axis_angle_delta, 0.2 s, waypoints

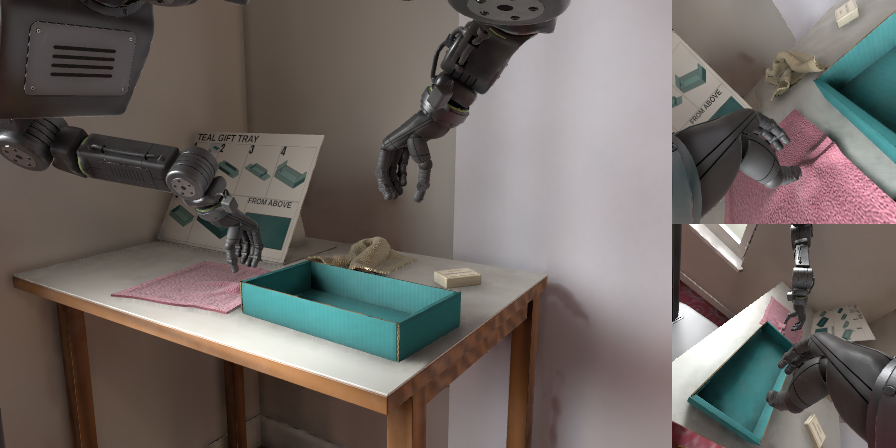R 413 -288 954, 0 0 -100, 11 99 0, 32, tips 12 17 104, 17 62 105, 3 62 106, -11 62 102, -23 63 91. L 471 64 790, 0 0 -100, -100 5 0, 31, tips 13 -18 104, 18 -61 105, 3 -62 105, -10 -60 102, -23 -63 92. Base. Camera -332 -656 1082, 82 53 -20, 54 -84 -1

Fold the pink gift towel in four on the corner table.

right position: 0.0 0.1 0.0; gripper: 3.3; thumb: 0.0 0.0 0.0; index: 0.0 0.0 0.0; middle: 0.0 0.1 0.1; ring: 0.0 0.0 0.0; little: 0.0 0.0 0.0
left position: 2.7 6.9 1.2; rotation: -0.98 -0.12 -0.16 0.2; gripper: 4.6; thumb: 0.0 0.7 0.0; index: 0.0 -0.7 0.0; middle: 0.0 -0.7 0.0; ring: 0.0 -0.9 0.0; little: 0.0 -0.8 0.0
base: 0.0 0.0 0.0
